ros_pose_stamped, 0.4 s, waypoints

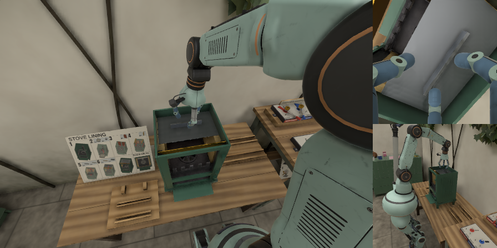R 430 121 462, -1 16 -99, 100 5 0, 57, tips 0 -37 147, 31 18 147, -31 18 146. Base. Head -10 49. Camera 49 196 875, 64 -12 -76, -18 -98 0
pose: {position: {x: 0.4298, y: 0.1206, z: 0.4615}, orientation: {x: -0.688, y: -0.721, z: -0.054, w: 0.060}}
gripper: {position: 0.0567}
thumb: {thumb_x: 0.0000, thumb_y: -0.0367, thumb_z: 0.1468}
index: {index_x: 0.0314, index_y: 0.0180, index_z: 0.1468}
middle: {middle_x: -0.0313, middle_y: 0.0179, middle_z: 0.1464}
base: {forward: 0.0000, left: 0.0000, turn_left: 0.000}
head: {pan: -0.182, tilt: 0.858}

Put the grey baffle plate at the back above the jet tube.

pose: {position: {x: 0.3723, y: 0.1205, z: 0.5193}, orientation: {x: -0.692, y: -0.717, z: -0.055, w: 0.061}}
gripper: {position: 0.0592}
thumb: {thumb_x: 0.0000, thumb_y: -0.0376, thumb_z: 0.1468}
index: {index_x: 0.0331, index_y: 0.0187, index_z: 0.1467}
middle: {middle_x: -0.0320, middle_y: 0.0183, middle_z: 0.1466}
base: {forward: -0.0003, left: -0.0006, turn_left: 0.000}
head: {pan: -0.185, tilt: 0.857}
